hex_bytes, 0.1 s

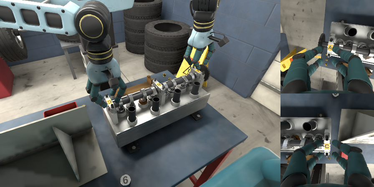R -97 322 343, -1 100 1, -87 0 -49, 23, tips 19 -20 131, 19 20 131, -19 20 131, -19 -20 131. L 222 305 527, 16 98 10, -80 18 -56, 23, tips 19 20 131, 19 -19 131, -19 -19 131, -19 19 131. Base. Camera 509, 0 66 75, 100 0 0

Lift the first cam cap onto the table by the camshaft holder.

7FF8028167F380880CC9B80080080080080080080080080080080080080581084E7FC80E80FCC48007F17FF800800800800800800800800800800800800
